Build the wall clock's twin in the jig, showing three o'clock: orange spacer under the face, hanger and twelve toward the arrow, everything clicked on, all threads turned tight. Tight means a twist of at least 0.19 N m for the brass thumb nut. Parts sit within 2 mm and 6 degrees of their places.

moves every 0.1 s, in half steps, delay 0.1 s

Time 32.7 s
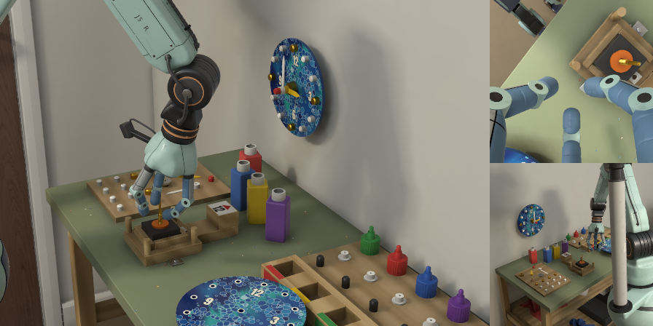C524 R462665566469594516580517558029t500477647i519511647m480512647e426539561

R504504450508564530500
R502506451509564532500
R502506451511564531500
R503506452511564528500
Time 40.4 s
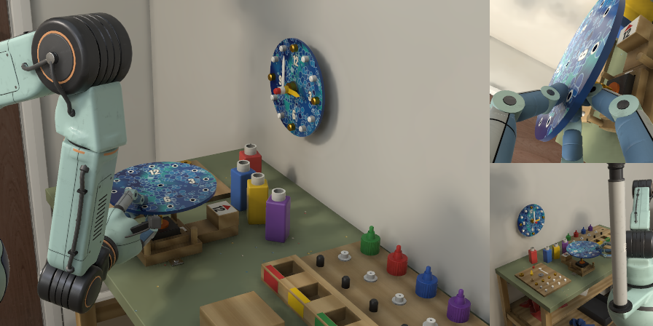C524 R456665567531498595501600502000t500489646i505504645m496504646e447580513

R498518501
R498506501
hold
hold
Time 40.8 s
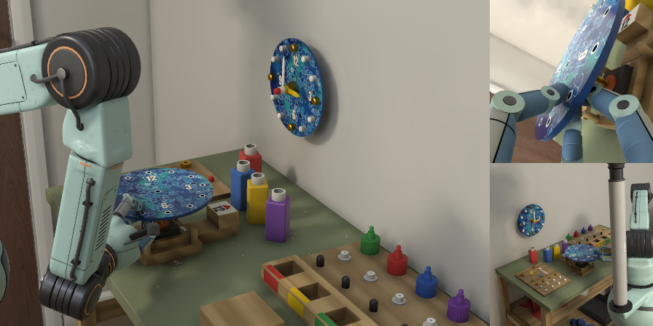C524 R455669569531498595501600502000t500489646i505504645m496504646e449585513

hold
R503502501498500501500
R505504502
R504506502499500503500
R503510501
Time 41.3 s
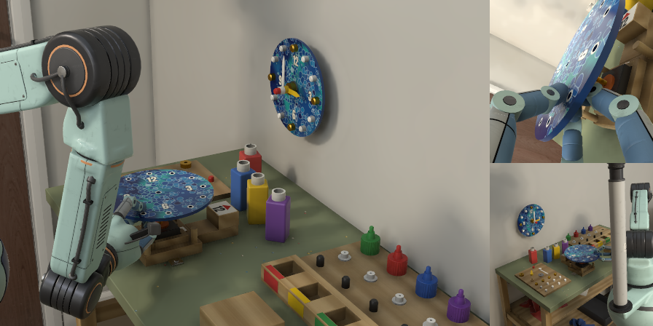C524 R455670569531499595500600501000t500489646i505504645m496504646e449584513

R500512500
R500514500
R500518500
R500522500
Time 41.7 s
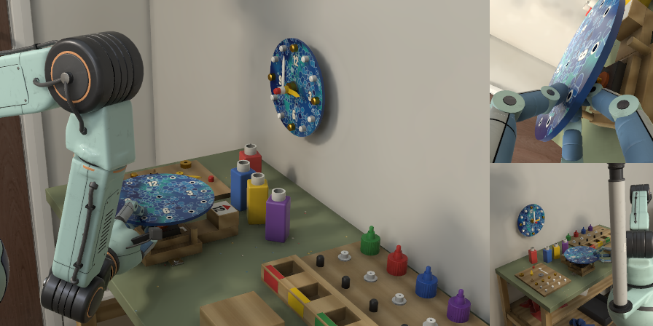C524 R456672569531500595499600501000t500489646i505504645m496504646e450587513

R500524500
R500522500
R500516500
R503510501
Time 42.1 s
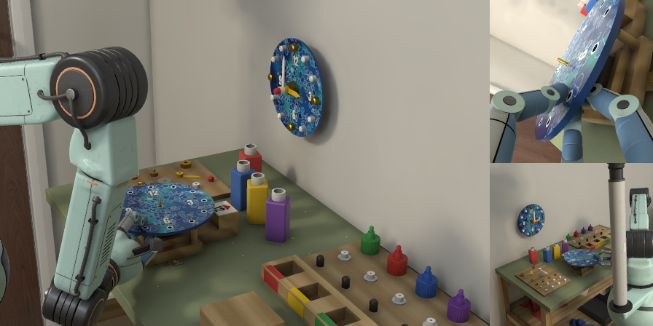C524 R456677569531500595499600501000t500489646i505504645m496504646e452592512

R501506502
R498502501
R497502499
R498502497
